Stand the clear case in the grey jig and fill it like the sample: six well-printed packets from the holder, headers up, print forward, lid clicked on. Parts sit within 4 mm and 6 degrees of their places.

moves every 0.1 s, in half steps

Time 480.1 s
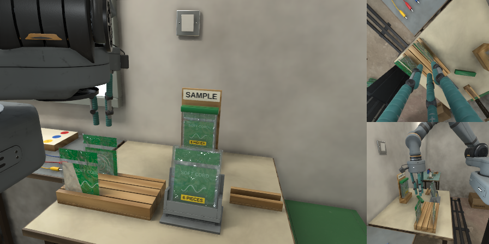C518 R444555415500600494522506597029e455443373

R456550513
R482560504
R496554500
R501538497
R502520499503500501500
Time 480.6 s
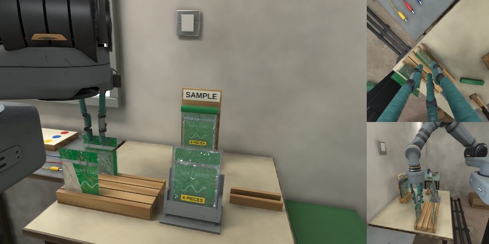C518 R439567416500600495522505597029e450450380

R502506499
hold
hold
R499500503500500500471
R500500504
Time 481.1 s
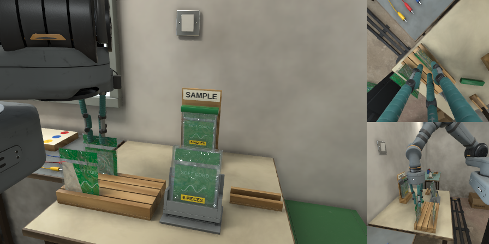C518 R439568416499600496522504597028e450451380

hold
hold
hold
hold
hold
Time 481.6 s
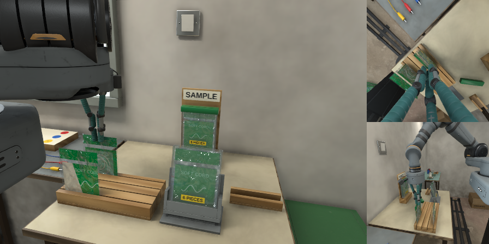C518 R439568416499600496522504597007e450451380

hold
R500484500
R500462500
R499432503
R500410504e510458468
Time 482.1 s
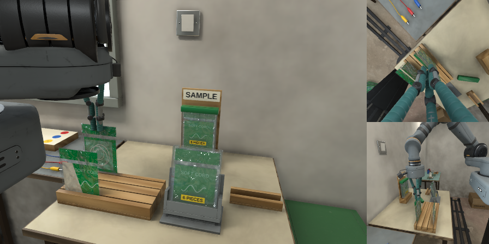C518 R439560416499600496522504597007e451446377

R500398504e512458467
R501394502e510462468
R500392504497500499500
R503396505497496499500
R517400501497478502500
